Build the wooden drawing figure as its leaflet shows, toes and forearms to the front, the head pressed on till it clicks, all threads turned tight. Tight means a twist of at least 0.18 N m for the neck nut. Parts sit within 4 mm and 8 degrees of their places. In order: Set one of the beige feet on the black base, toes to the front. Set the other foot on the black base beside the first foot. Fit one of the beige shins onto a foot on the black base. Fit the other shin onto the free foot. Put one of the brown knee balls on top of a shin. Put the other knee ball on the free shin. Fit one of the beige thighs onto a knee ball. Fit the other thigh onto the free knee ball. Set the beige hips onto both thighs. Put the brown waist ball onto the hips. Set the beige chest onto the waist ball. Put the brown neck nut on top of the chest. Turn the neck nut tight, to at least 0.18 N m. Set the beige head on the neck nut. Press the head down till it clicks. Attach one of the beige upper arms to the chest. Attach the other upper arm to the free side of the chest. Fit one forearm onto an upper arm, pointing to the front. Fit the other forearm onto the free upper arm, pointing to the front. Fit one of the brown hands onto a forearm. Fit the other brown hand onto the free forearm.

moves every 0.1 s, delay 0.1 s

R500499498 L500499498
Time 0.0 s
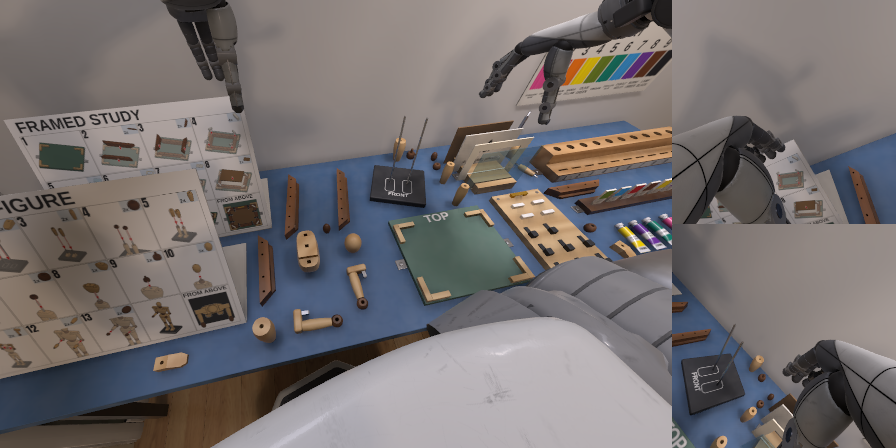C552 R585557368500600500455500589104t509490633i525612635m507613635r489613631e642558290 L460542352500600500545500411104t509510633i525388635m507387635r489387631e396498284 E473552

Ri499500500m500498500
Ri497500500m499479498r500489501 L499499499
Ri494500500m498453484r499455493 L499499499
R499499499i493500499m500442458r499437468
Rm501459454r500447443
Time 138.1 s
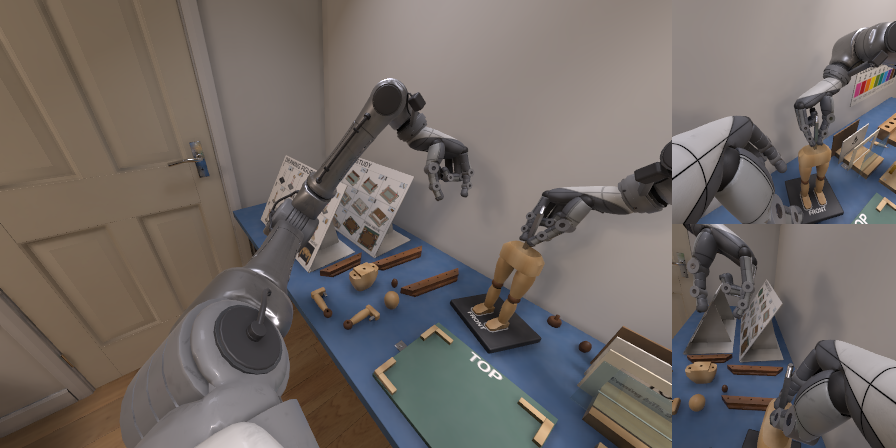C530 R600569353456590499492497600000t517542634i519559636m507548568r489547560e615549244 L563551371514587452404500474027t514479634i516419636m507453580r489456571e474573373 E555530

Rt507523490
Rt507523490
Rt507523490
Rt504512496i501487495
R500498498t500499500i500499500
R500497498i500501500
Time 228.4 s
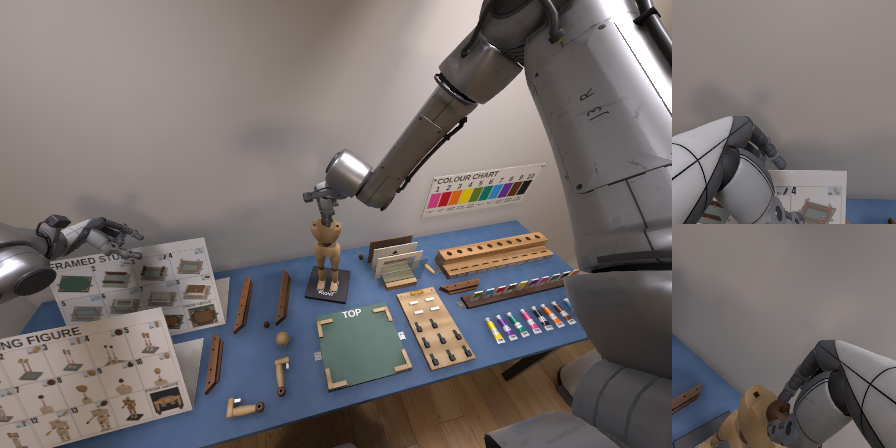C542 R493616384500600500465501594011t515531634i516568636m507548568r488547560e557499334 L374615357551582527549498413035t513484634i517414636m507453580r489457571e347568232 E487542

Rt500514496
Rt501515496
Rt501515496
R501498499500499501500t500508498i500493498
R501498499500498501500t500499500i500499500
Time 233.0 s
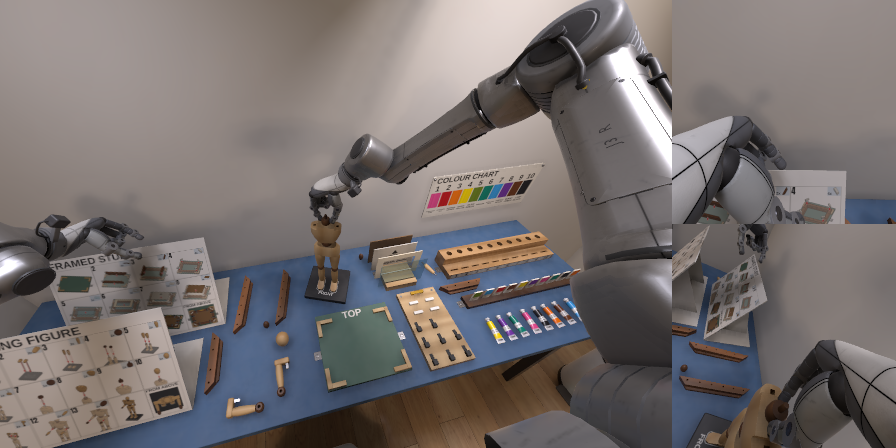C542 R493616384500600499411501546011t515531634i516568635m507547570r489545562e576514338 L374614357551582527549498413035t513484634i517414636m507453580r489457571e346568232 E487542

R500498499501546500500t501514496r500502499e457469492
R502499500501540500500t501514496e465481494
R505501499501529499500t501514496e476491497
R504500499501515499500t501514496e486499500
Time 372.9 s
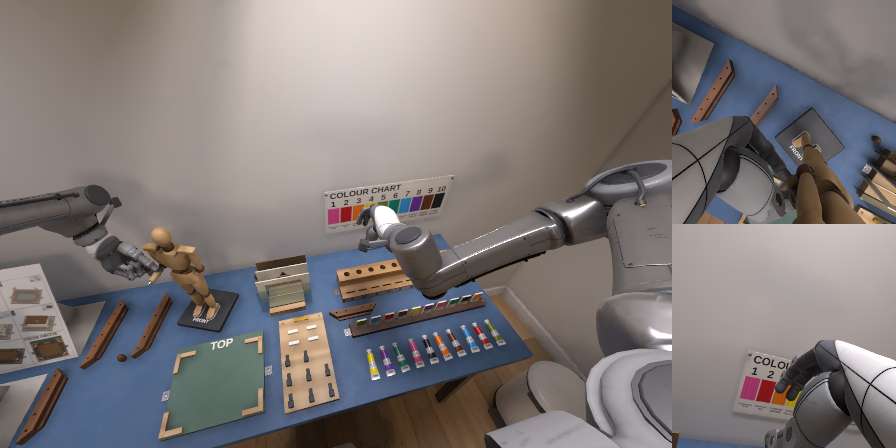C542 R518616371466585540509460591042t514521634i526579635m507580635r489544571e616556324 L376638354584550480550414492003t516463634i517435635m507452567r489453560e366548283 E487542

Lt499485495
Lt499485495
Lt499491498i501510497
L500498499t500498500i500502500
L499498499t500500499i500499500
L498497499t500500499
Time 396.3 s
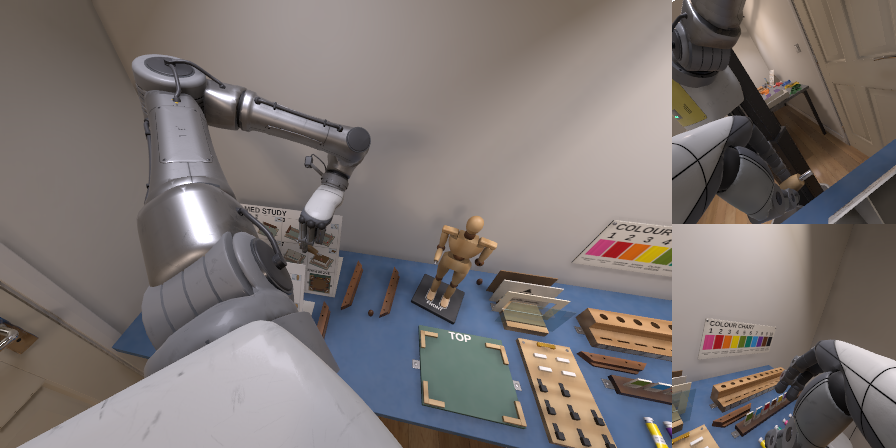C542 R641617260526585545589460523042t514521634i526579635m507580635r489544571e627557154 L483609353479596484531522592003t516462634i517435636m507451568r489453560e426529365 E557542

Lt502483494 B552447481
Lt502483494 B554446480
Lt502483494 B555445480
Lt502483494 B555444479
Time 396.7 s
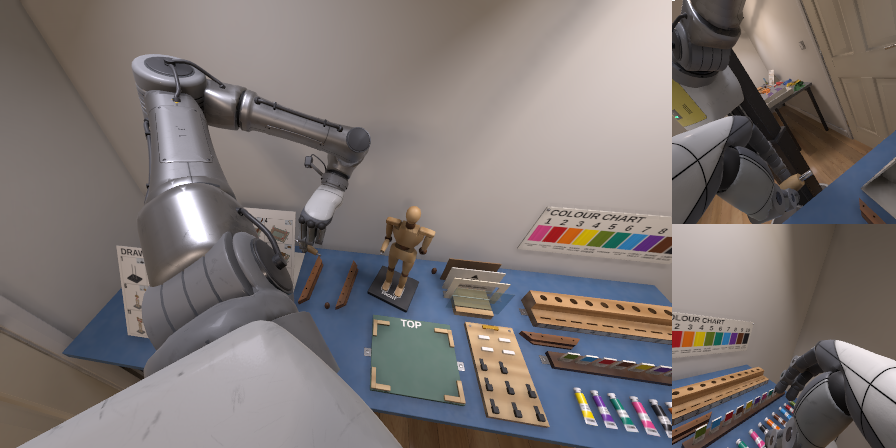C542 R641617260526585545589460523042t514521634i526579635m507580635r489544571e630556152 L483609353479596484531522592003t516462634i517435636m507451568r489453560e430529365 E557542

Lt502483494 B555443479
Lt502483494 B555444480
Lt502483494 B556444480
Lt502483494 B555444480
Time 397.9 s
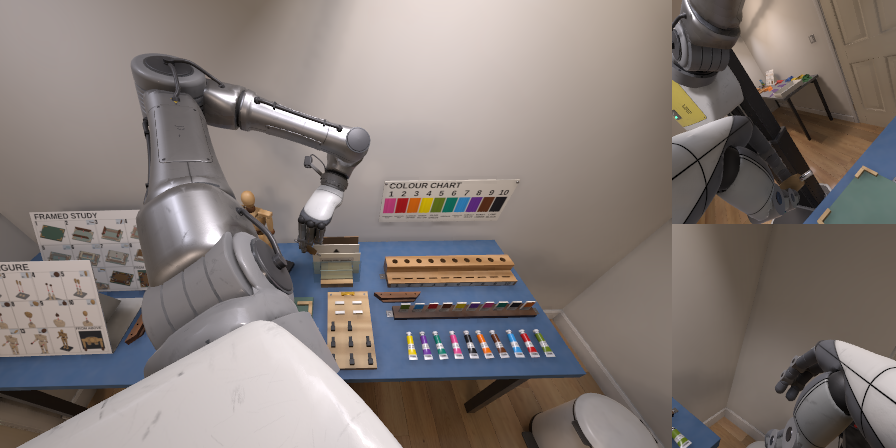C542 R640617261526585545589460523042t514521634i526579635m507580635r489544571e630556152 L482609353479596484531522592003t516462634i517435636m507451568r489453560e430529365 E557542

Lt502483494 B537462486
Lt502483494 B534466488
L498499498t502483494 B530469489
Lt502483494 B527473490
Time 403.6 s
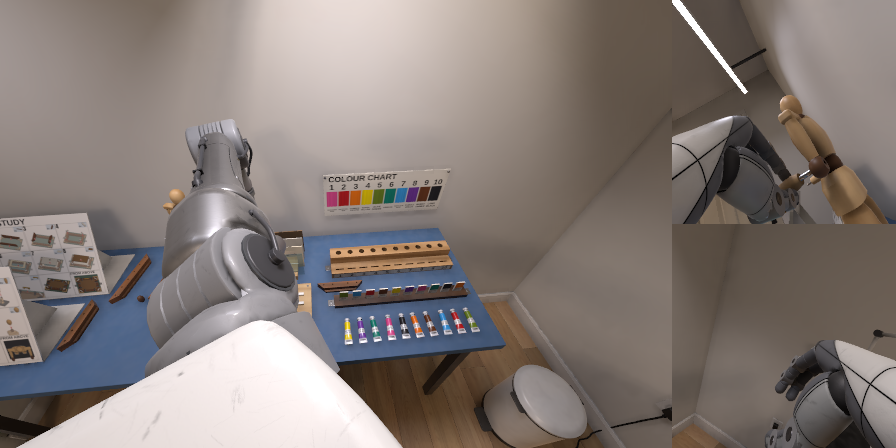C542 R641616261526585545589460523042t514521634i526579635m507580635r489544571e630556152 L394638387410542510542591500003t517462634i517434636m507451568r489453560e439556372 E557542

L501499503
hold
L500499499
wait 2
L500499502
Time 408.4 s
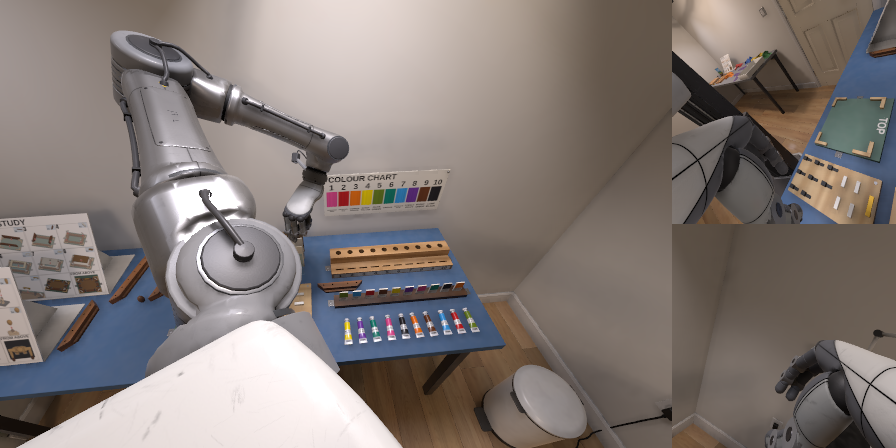C542 R641617261526585545589460523042t514521634i526579635m507580635r489544571e630557152 L475619374500600500549500587023t514477634i517422636m506453580r489457571e427522361 E557542

B500500501
B496504507
B489511519
B481519533
B473525547
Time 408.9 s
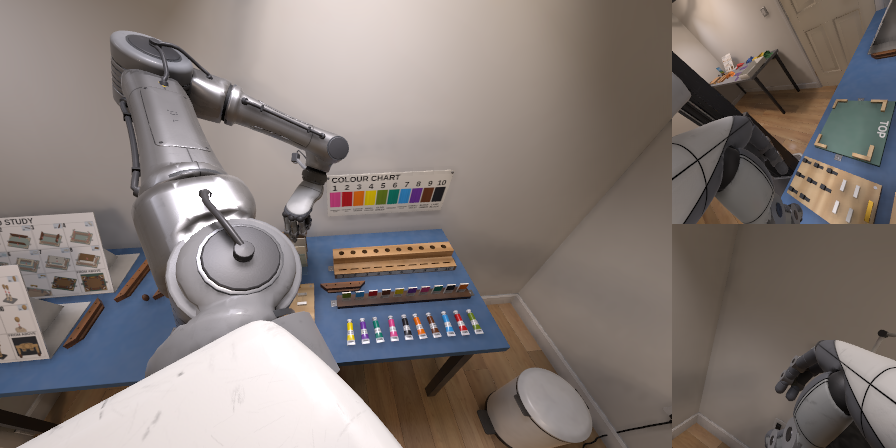C542 R640617261526585546589461523042t514521634i526579635m507580635r489544571e627557155 L474619374499600501549500587023t514477634i517422636m506453580r489457571e420522361 E557542

B466531558
B460536568
B456539574
B454541579
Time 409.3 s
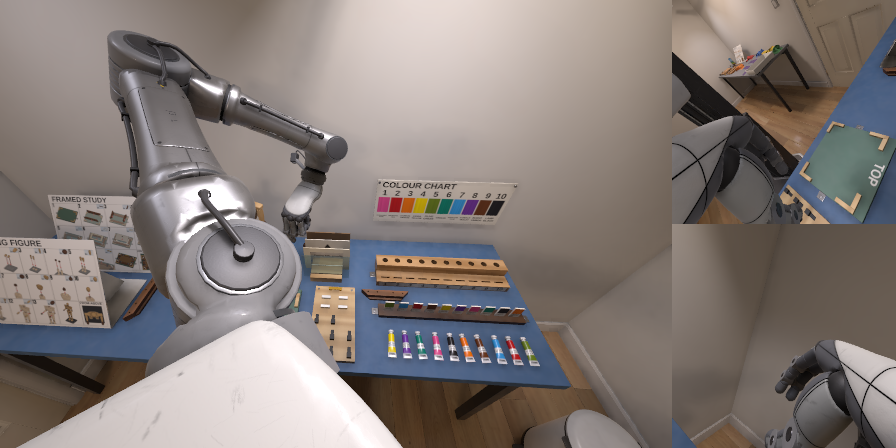C542 R640617260526585545589460523042t514521634i526579635m507580635r489544571e629557151 L474619374500600500549500587023t514477634i517422636m506453580r489457571e426522360 E557542

B453541580
B454541579
B457538573
L501498497500500500500 B462534565
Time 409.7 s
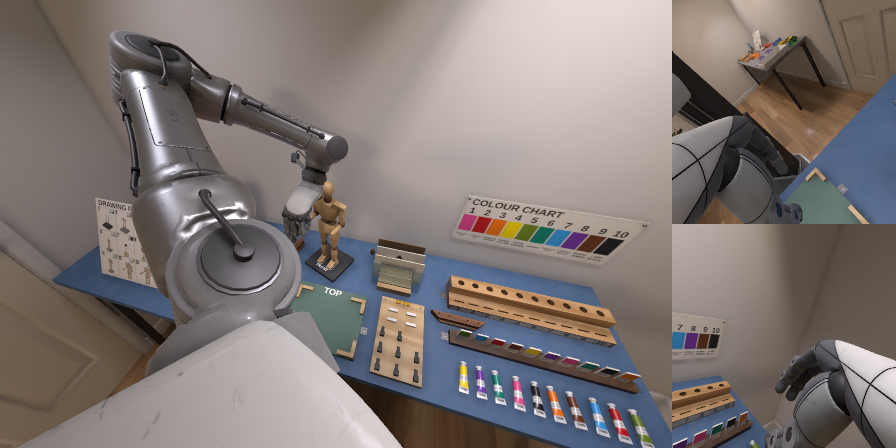C542 R640617260526585545589460523042t514521634i526579635m507580635r489544571e630557151 L475619374500600500549500587023t514477634i517422636m506453580r489457571e427522360 E557542

B467529556
B475524544
B483517532
B491509517
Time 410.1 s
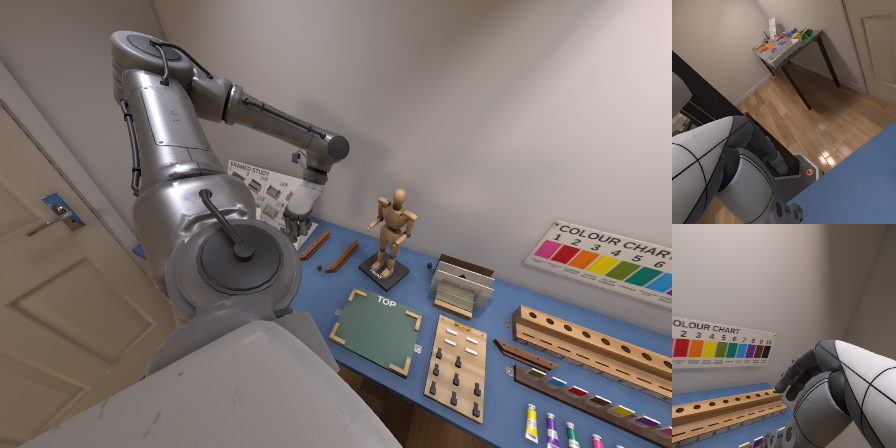C542 R642616260527585545589460523042t514521634i526579635m507580635r489544571e631557153 L476619374500600500549500587023t514477634i517422636m506453580r489457571e427522360 E557542

hold
hold
hold
hold
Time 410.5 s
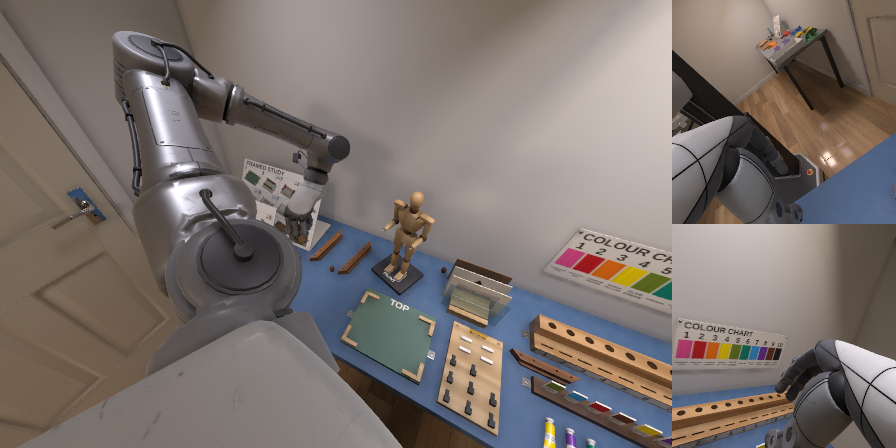C542 R641617260526585545589461522042t514521634i526579635m507580635r489544571e630557152 L476619374500600500549500587023t514477634i517422636m506453580r489457571e427522361 E557542

hold
R497498499 L501510505
L507521510
L513532516
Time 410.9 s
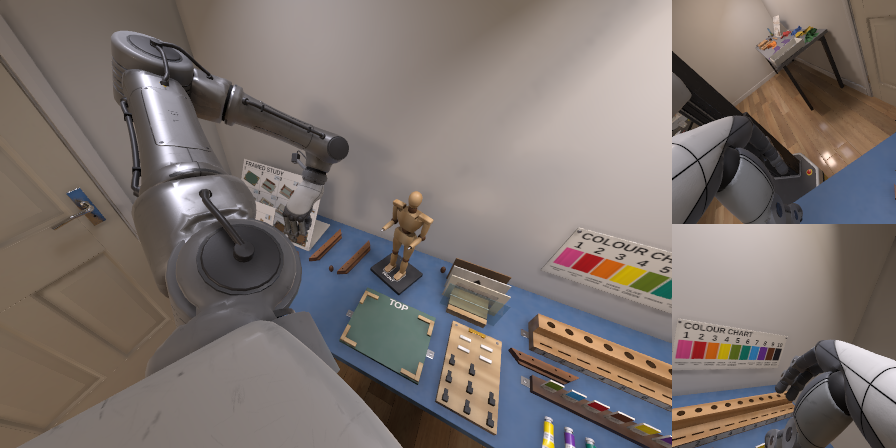C542 R641616260527585545589460523042t514521634i526579635m507580635r489544571e631557152 L476622376500600500549500587023t514477634i517422636m506453580r489457571e431524364 E557542

L516538519
L516542522
R499499499 L515544522
L514544522
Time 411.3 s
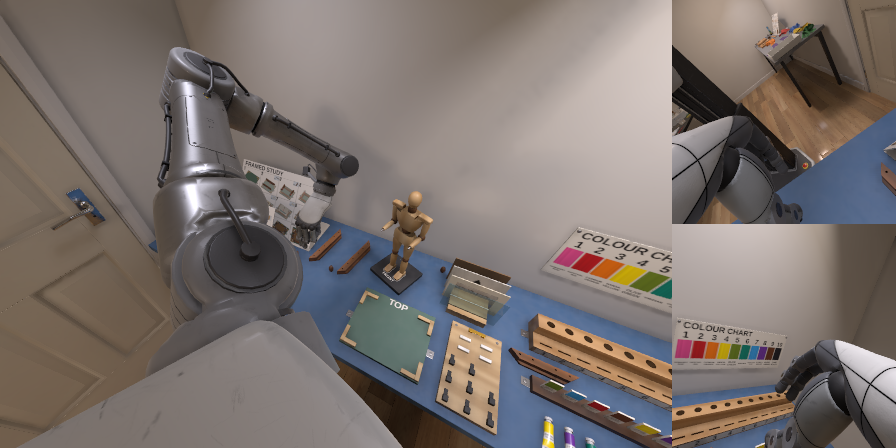C542 R641617260526585545589460523042t514521634i526579635m507580635r489544571e630557152 L482638384499600499549501587023t514477634i517422636m506453580r489457571e444533372 E557542

L515544522e540530516
L516544522e542532514
L516543522
L516544522
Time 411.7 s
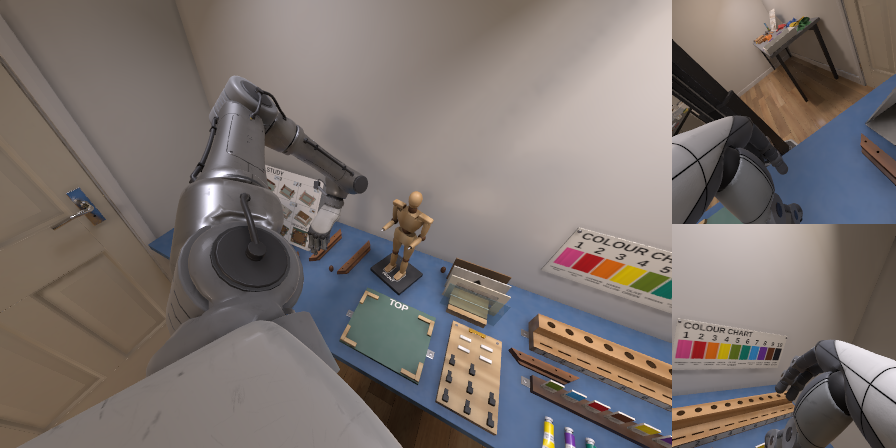C542 R641617260526585545589460523042t514521634i526579635m507580635r489544571e630557152 L488654392500600499549501587023t514477634i517422636m506453580r489457571e456542376 E557542

L515543521
L511540515
L506536509e526534498
L502530503e519527497
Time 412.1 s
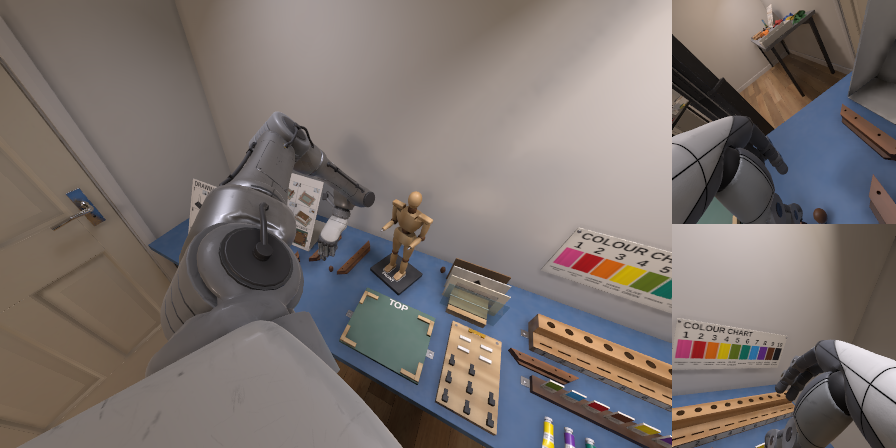C542 R640617260526585545589460523042t514521634i526579635m507580635r489544571e630557152 L493674401500600499549501587023t514477634i517422636m506453580r489457571e472562378 E557542

L501524500e515523497
L500514499
hold
hold
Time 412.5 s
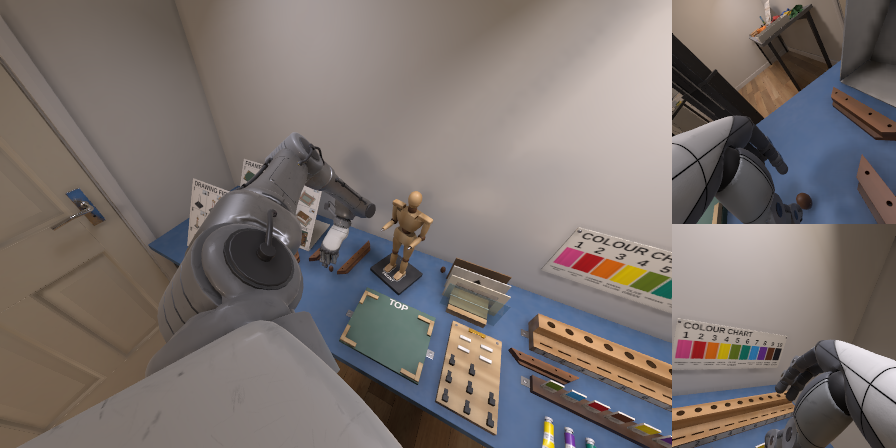C542 R640617260526585545589460523042t514521634i526579635m507580635r489544571e630557152 L494683402500600499549501587023t514477634i517422636m506453580r489457571e476568377 E557542

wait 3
L500498499
L500498500
hold
hold
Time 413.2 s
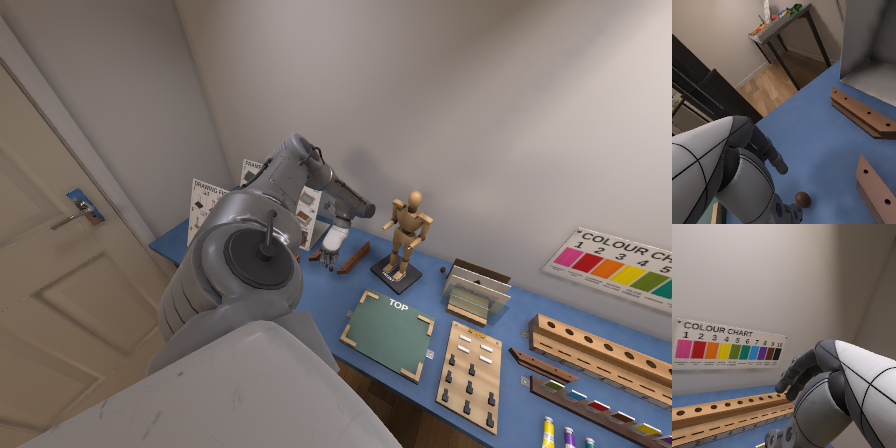C542 R640617260526585545589460523042t514521634i526579635m507580635r489544571e630557152 L494683402500600500549500587023t514477634i517422636m506453580r489457571e476568377 E557542

hold
L500508497t501497500i500504500
L501516496t501496500i500505499
L501520497t501496500
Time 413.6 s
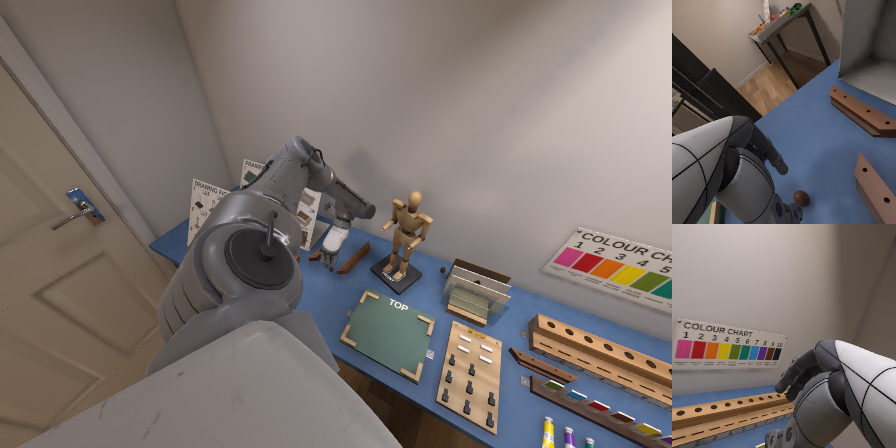C542 R640617260526585545589460523042t514521634i526579635m507580635r489544571e630557152 L494685402500600500549500587021t514475634i517424636m506453580r489457571e476569377 E557542

L501518499t500497499i500505499
L500517498t500501500i499500500
L500515498t499500500i500499500
L499509498t500494499i500505499m500500499r500500499
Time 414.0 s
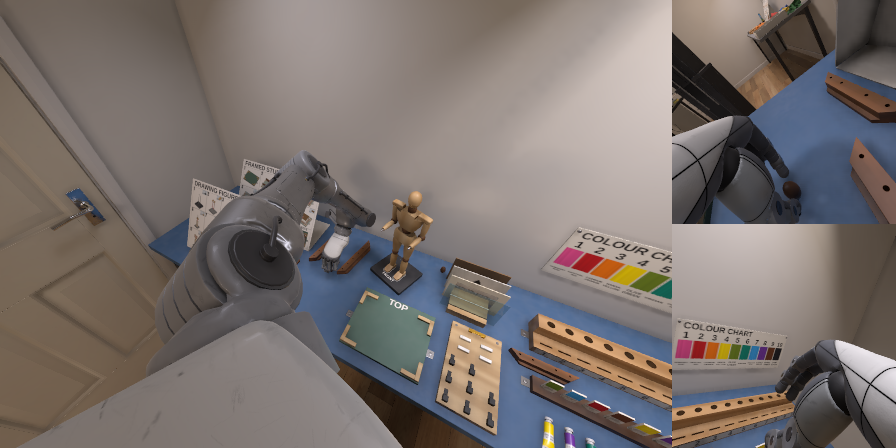C542 R640617260526585545589460523042t514521634i526579635m507580635r489544571e630557152 L495694401500600500549500587017t515473634i516427635m507453580r489457571e480578374 E557542

Lt501486497i502512497m500500496r500500497
Lt500501501i500498501m500500501r500500501
Lt499502501i499498501m500500502r500500501
Lt499507502i499493502r500500502
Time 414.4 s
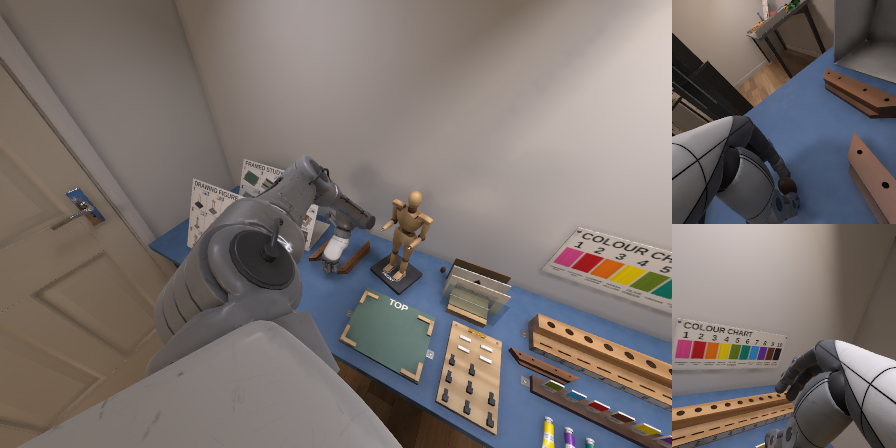C542 R640617260526585545589460523042t514521634i526579635m507580635r489544571e630557152 L495695401500600500549500587010t516468633i517430635m507453579r489457570e480579374 E557542

Lt500501500i499499500
Lt501496500i500504500
Lt501494500
hold
Lt500496500i500505500
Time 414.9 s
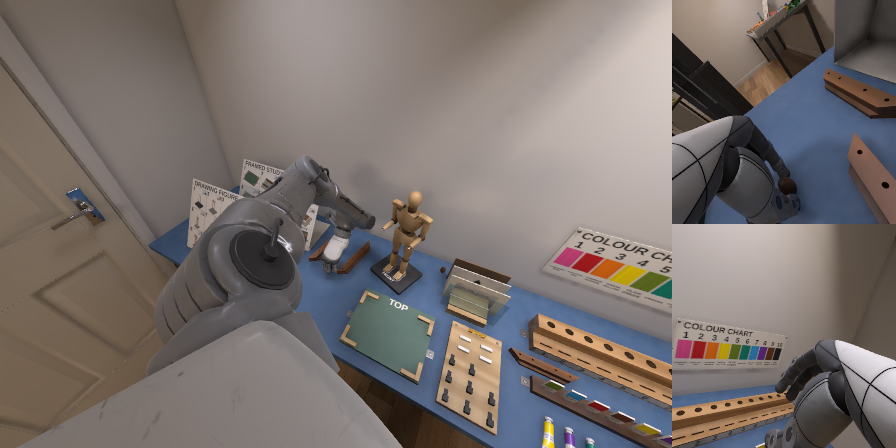C542 R640617260526585545589460523042t514521634i526579635m507580635r489544571e630557152 L495695401500600500549500587008t516466634i517431635m507453580r489457571e480579374 E557542

Lt500496500
Lt500501500i500501500
Lt500496499i500504499m500500499r500500499
Lt500491497i501508497m500500497r500500497
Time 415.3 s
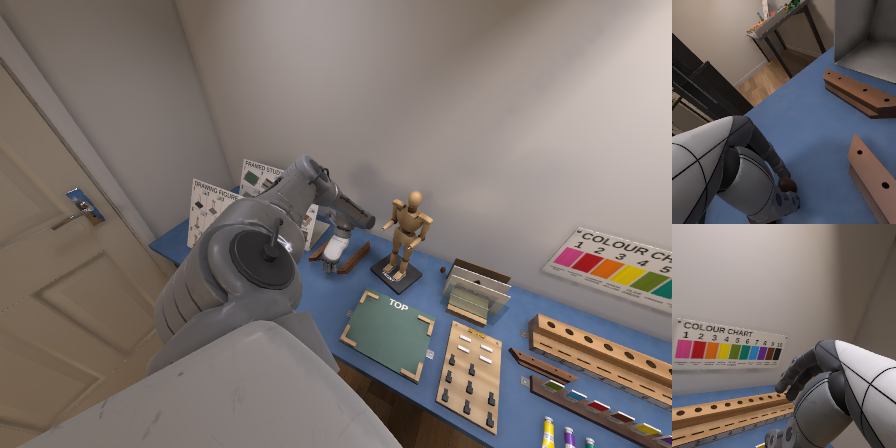C542 R640617260526585545589460523042t514521634i526579635m507580635r489544571e630557152 L495695401500600500549500587007t516466634i517433636m507453580r489457571e480579374 E557542

Lt501488496i502511496
L499497499t501489497m500500497r500500497
L499487499t501489497m500500497r500500497e499489503
L500476499501499499500t500489497m500500497r500500497e494477507
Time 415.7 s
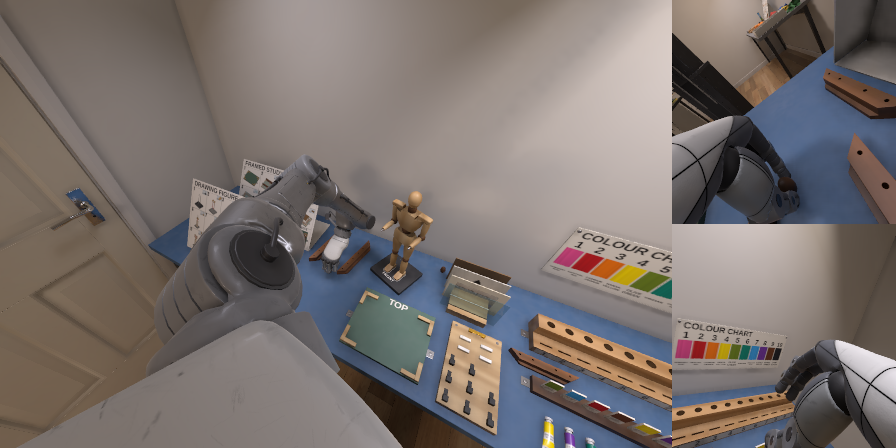C542 R640617260526585545589460523042t514521634i526579635m507580635r489544571e630557152 L494693401500600500549500587005t516464634i517434635m507453576r489457567e480577374 E557542

L502468498502500497500t501489497i501510497m500500497r500500497
L503467496504500495500t501489497m500500497r500499497
L505472494508500492500t501489497m500500497r500499497
L508478493511500488500t501489497m500500497r500499497
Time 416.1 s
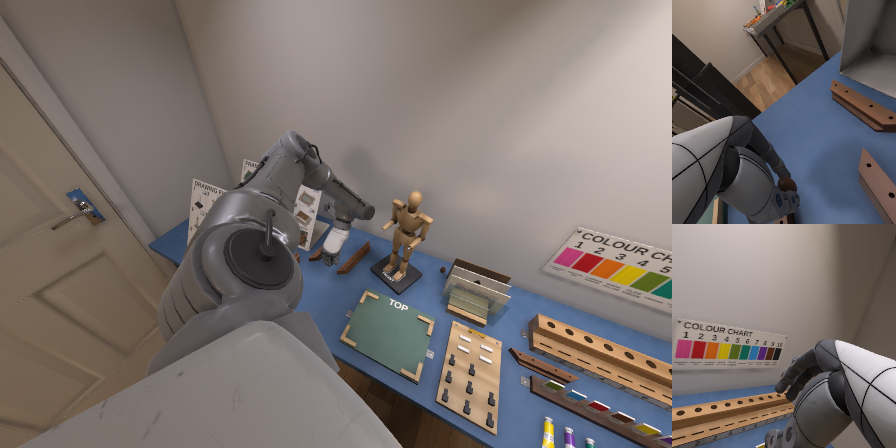C542 R640617260526585545589460523042t514521634i526579635m507580635r489544571e630557152 L496681401507600507549491587005t516464634i517434635m507453572r489456563e470562378 E557542

L511482491513501486500t501489497m500500497r500499498
L511482491513501486500t501489497m500500497r500499498e473469499
L511482491513501485500t501489497m500499497r500499499
L510482491513500485500t501489497r500499499
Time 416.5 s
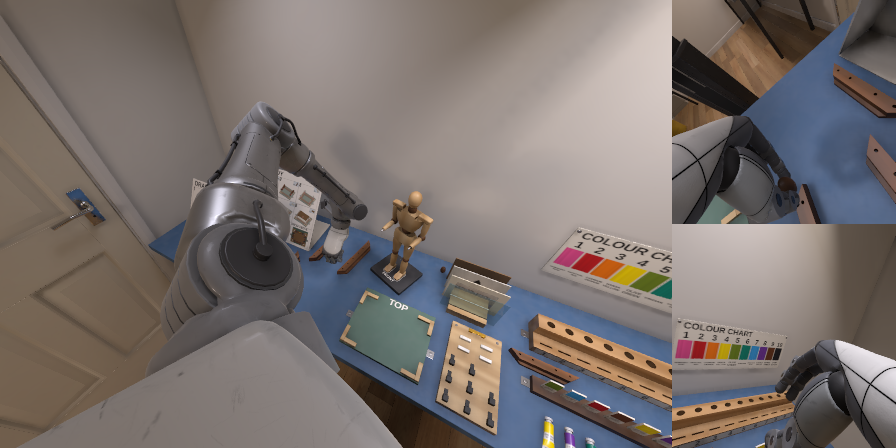C542 R640617260526585545589460523042t514521634i526579635m507580635r489544571e630557152 L501675399523595522546469583005t516464634i517434635m507452569r489455561e461552378 E557542

L510482491513500485500t501489497
L510483492513501485500t501489497i502511497
L510483492514501486500t501489497
L511484492514501486500t501489497
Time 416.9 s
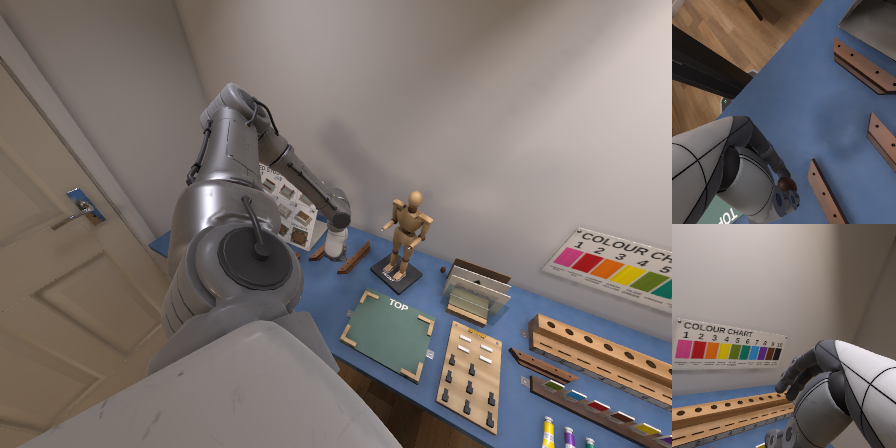C542 R641617260526585545589460523042t514521634i526579635m507580635r489544571e630557152 L506668397542582539538446575005t516464634i517434635m507451568r489454560e450543375 E557542

L511484492514501485500t500490497
L511484492513501485500t500490497
L511484491513501485500t500490497
L511484492514501485500t500490497
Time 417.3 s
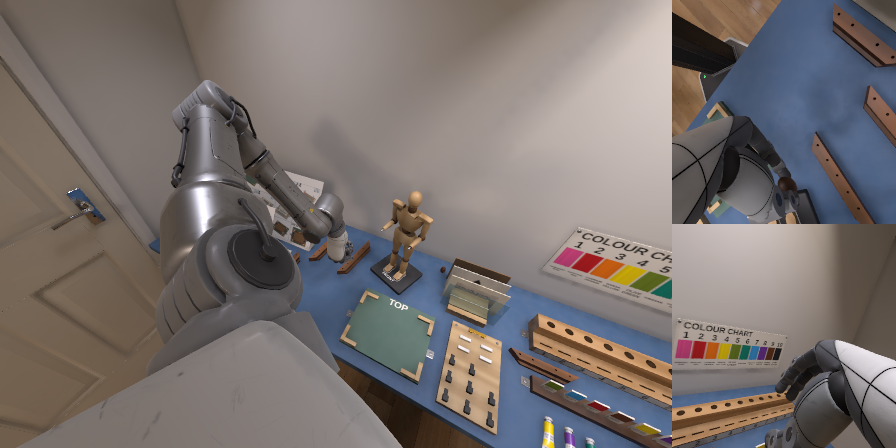C542 R641617260526585545589460523042t514521634i526579635m507580635r489544571e630557152 L512660394556564552526426563005t516464634i517434635m507452568r489454560e440541371 E557542

L510485493514501485500t500489497
L510485493514501484500t500489497
L511486494514501484500t500490497
L511486494515501485500t500490497
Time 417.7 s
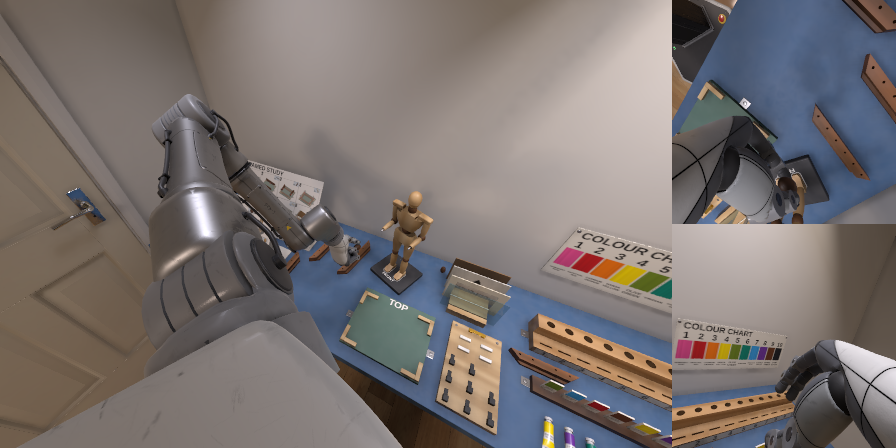C542 R641617261526585545589460523042t514521634i526579635m507580635r489544571e630557152 L518653391568541561510412547005t516464634i517434635m507452568r489454560e430546368 E557542

L512485495515501485500t500489497
L512485495514500485500t500489497
L511486496514500485500t500489497
L512486496514500485500t500489497
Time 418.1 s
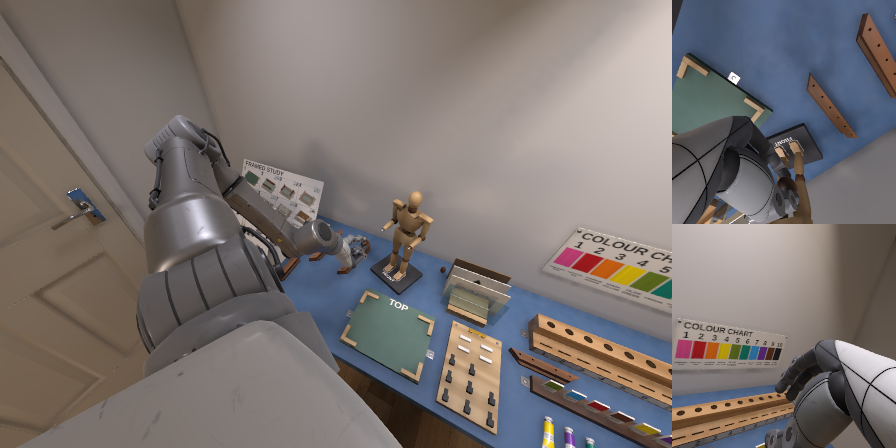C542 R641617261526585545589460523042t514521634i526579635m507580635r489544571e630557152 L524646389574511566489405528005t516464634i517434635m507452568r489454560e423557364 E557542

L513488499512500488500t500489497
L514490503509500491500t500489497e503518500
L515493509505500495500t500489497
L515496512t500489497
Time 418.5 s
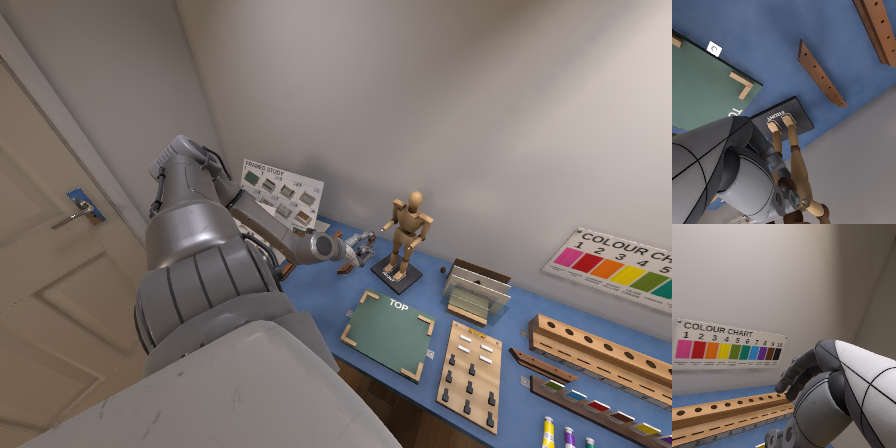C542 R641617261526585545589460523042t514521634i526579635m507580635r489544571e630557152 L529641390575493566477404516005t516464634i517434635m507452568r489454560e423563363 E557542

L509498508t500489497
Lt500489497
Lt500489497
Lt500489497
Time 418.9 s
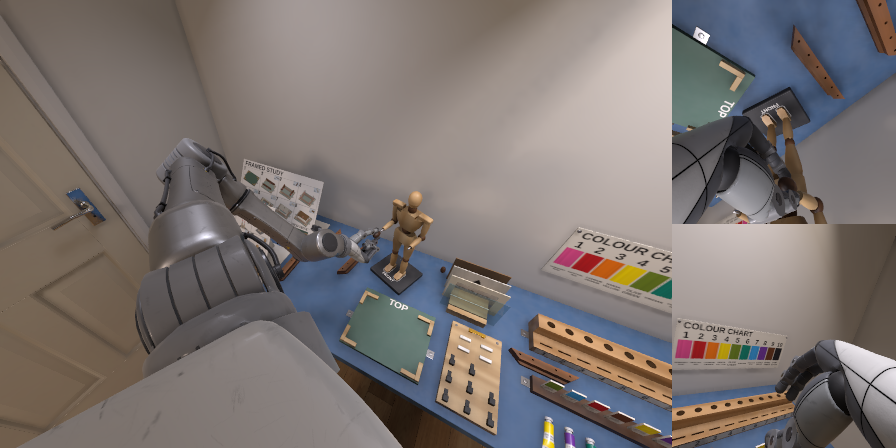C542 R641617260526585545589460523042t514521634i526579635m507580635r489544571e630557152 L532641393574492566476404516005t516464634i517434635m507452568r489454560e425565364 E557542

L500499499t500489497
Lt500489497
L501498499t500489497
L501498499500500501500t500489497
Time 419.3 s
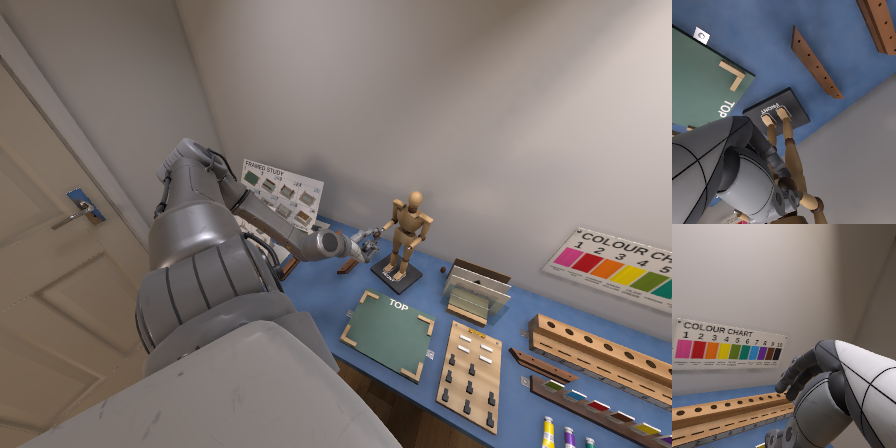C542 R641617261526585545589460523042t514521634i526579635m507580635r489544571e630557152 L532641393574492566476404516005t516464634i517434635m507452568r489454560e425565364 E557542

L502497500499500501500t500489497
L502497501t500489497
L503497501t500489497
L503498502t500489497
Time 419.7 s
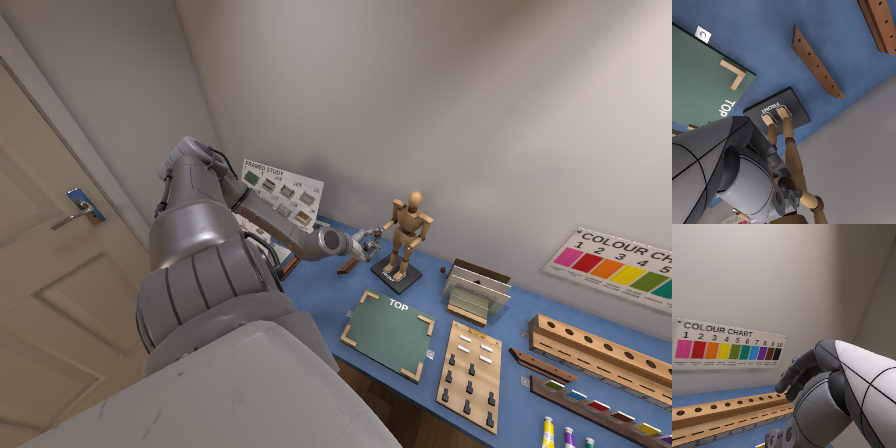C542 R641617261526585545589460523042t514521634i526579635m507580635r489544571e630557152 L534640393575494566477404517005t516464634i517434635m507452568r489454560e426565365 E557542

L503499502t500489497
L503499502t500489497
L503499501t500489497
Lt500489497
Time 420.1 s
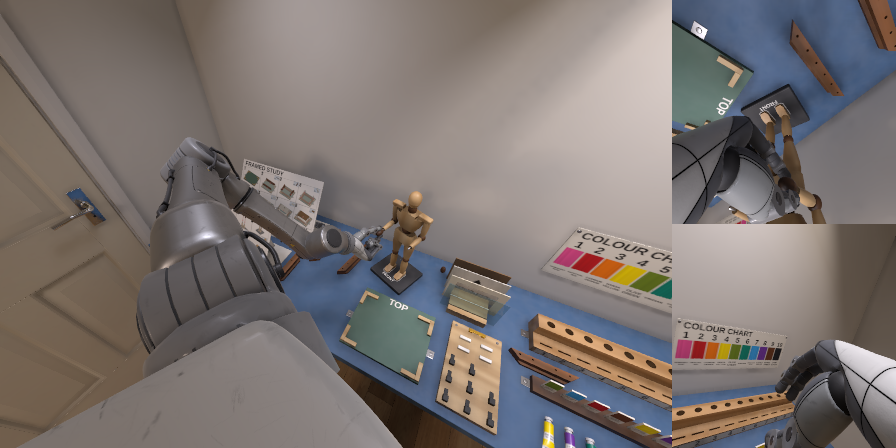C542 R641617261526585545589460523042t514521634i526579635m507580635r489544571e630557152 L535640394574494566477404516005t516464634i517434635m507452568r489454560e426565365 E557542

Lt500489497
L499498499t500489497
Lt500489497
L500499500t501489497
L502499501t501489497
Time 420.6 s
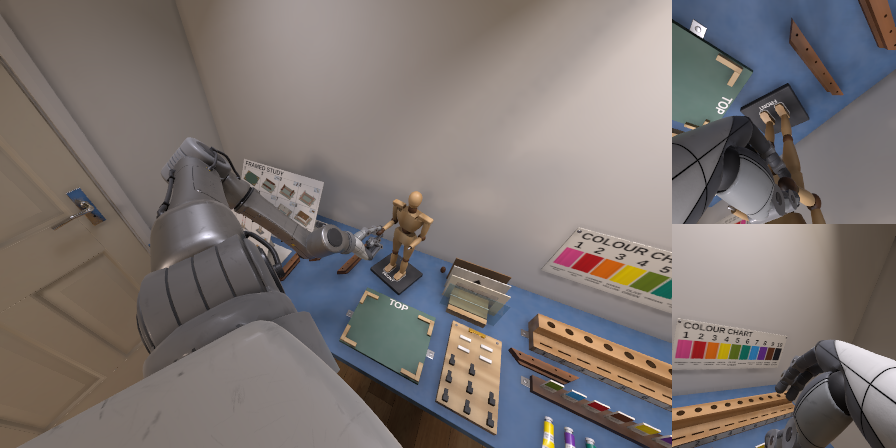C542 R641617261526585545589460523042t514521634i526579635m507580635r489544571e630557152 L535640395574494566477404516005t516464634i517434635m507452568r489454560e427565365 E557542

L503499501t501489497
Lt501489497
Lt501489497
L499498499t501489497
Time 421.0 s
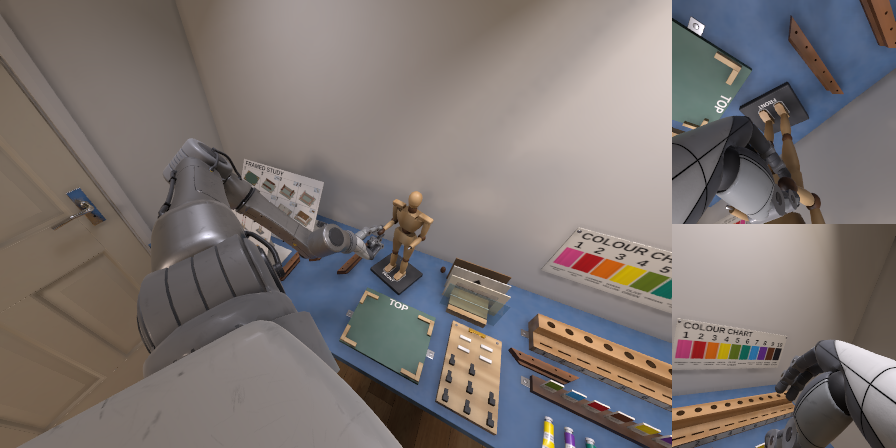C542 R641617260526585545589460523042t514521634i526579635m507580635r489544571e630557152 L536640395574494566477404517005t516464634i517434635m507452568r489454560e427566365 E557542

Lt501489497
Lt501489497
Lt501492498i501508498
Lt500497499i500503499
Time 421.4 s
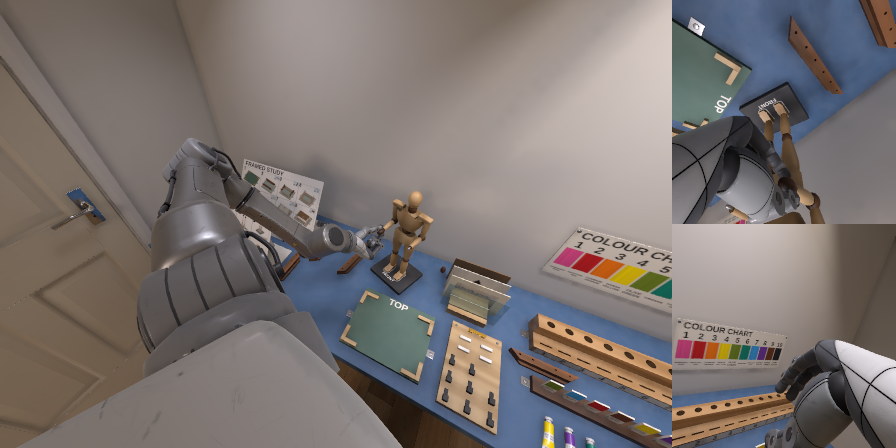C542 R641617261526585545589460523042t514521634i526579635m507580635r489544571e630557152 L536640395574494566477404517005t516464634i517434635m507452568r489454560e427566365 E557542

Lt500501500i500499500
hold
Lt500501500
Lt500501500i500499500
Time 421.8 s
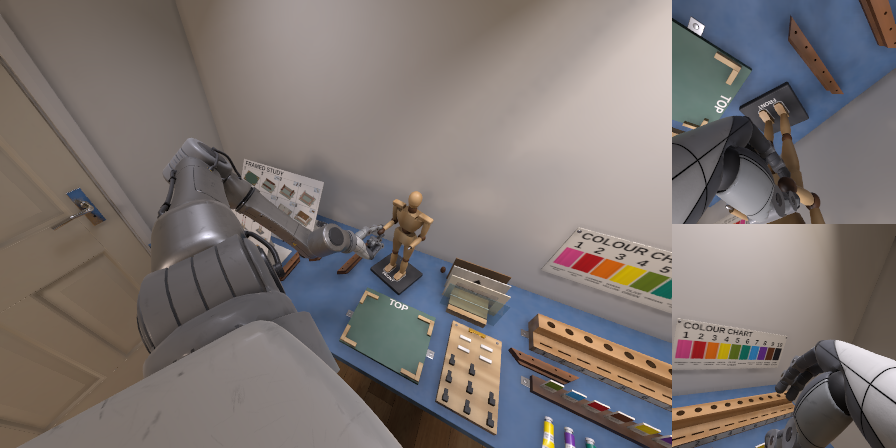C542 R641617261526585545589460523042t514521634i526579635m507580635r489544571e630557152 L536640395574494566477404517007t516465634i517432636m507452568r489454560e427566365 E557542

Lt500503500i500497500
Lt499507500i500493500m500501503r500501503
Lt498510500i499491500m500501505r500502506
Lt498511500i499490500m500500507r500503507
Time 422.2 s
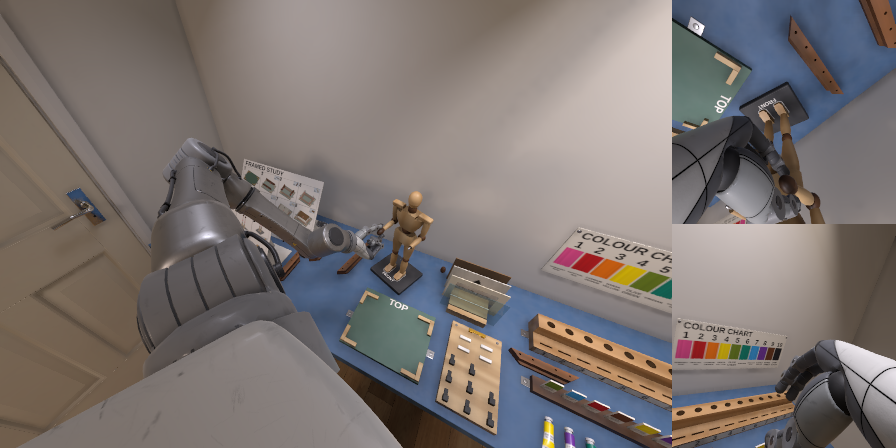C542 R641617261526585545589460523042t514521634i526579635m507580635r489544571e630557152 L536640395574494566477404517017t515472635i517425636m507452570r489455563e427566365 E557542

Lt499508500i500493500m500500507r500501506
Li500496500m500500506r500500505
Lm500501505
Lr500500502
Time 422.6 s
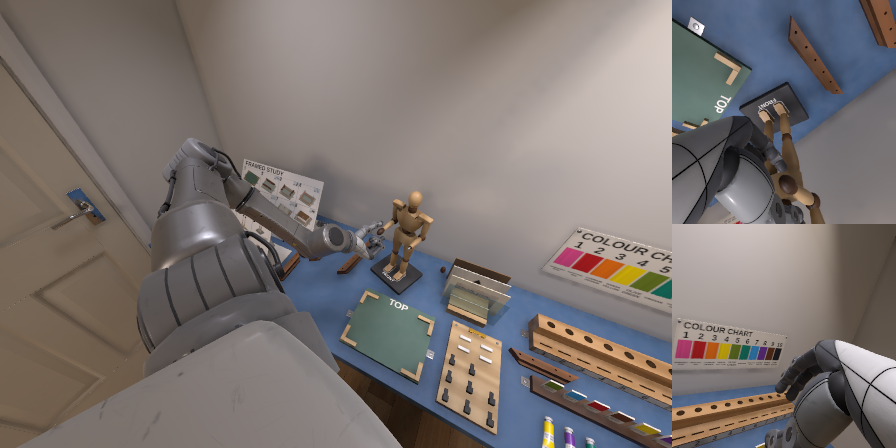C542 R641617261526585545589460523042t514521634i526579635m507580635r489544571e630557152 L536640395574494566477404517028t514479635i516418636m507453578r489456570e427566365 E557542

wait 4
Ri500502501m500499500
Rt499493501i498510502m499491496
Rt497482501i495521502m498476478
Rt496473499i493525499m499470458
